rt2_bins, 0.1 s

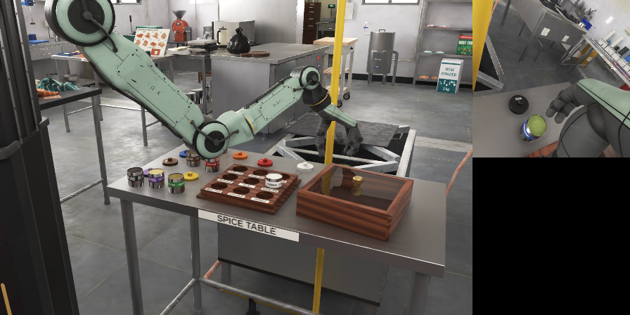R 728 299 113, -1 0 -100, 100 8 -1, 68, tips 19 12 149, 31 99 150, 8 100 150, -14 48 79. Base. Camera 331 -898 558, 7 93 -36, 100 -7 0

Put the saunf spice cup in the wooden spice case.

0 136 131 121 128 128 128 104 128 128 128 128 128 128 128 128 128 128 128 128 128 128 128
